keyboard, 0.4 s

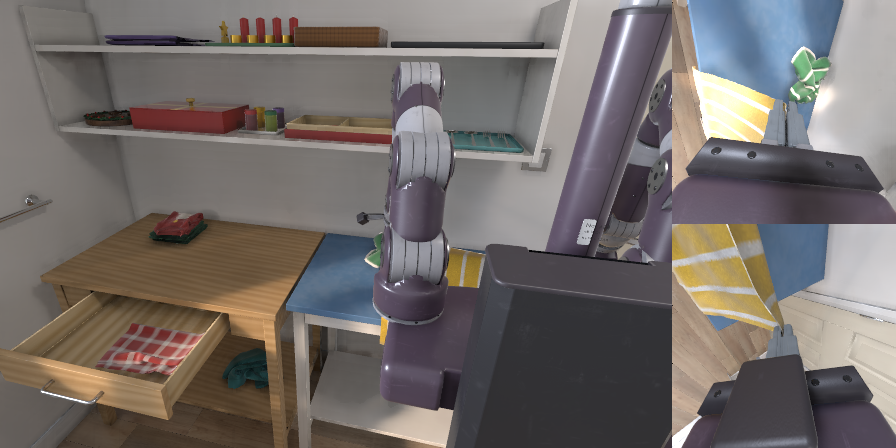R 657 485 839, 25 76 60, 13 -64 76, 2. L 165 489 953, 4 77 63, 22 -63 75, 7. Base. Camera 1537, 0 42 91, 100 -1 0

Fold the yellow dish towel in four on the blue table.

R> d7 f34 w28 k1 j1 x2 L> d8 f36 w28 k1
